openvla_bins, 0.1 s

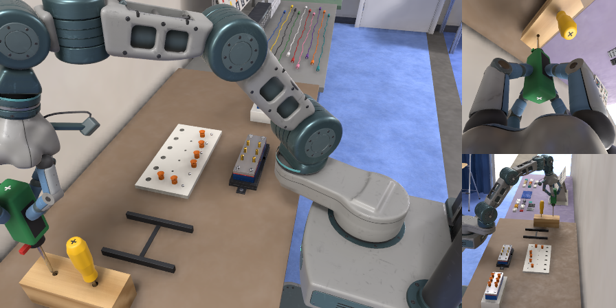R -329 75 535, -27 84 47, -24 41 -88, 36, tips 0 -28 156, 28 0 157, 0 27 157, -27 0 157. Base. Camera 654, -1 -78 -63

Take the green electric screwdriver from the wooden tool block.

128 128 128 128 128 128 34 128 128 128 128 128 128 128 128 128 128 128 128 128 128 128
